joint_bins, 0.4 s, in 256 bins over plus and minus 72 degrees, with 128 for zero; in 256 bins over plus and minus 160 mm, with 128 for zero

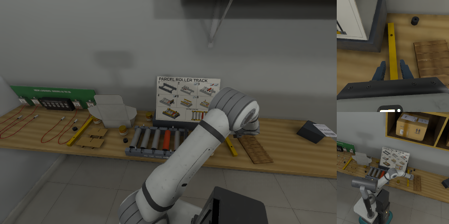R joints 125 44 92 -124 -38 -103, -225 -603 69, 24 -54 -81, -91 -41 0, 37. Torso joints 515. Base. Head -70 39. Camera -48 69 698, 26 -73 -63, -94 -34 0

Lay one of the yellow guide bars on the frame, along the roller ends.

124 136 123 133 132 126 86 128 128 128 128 128 128
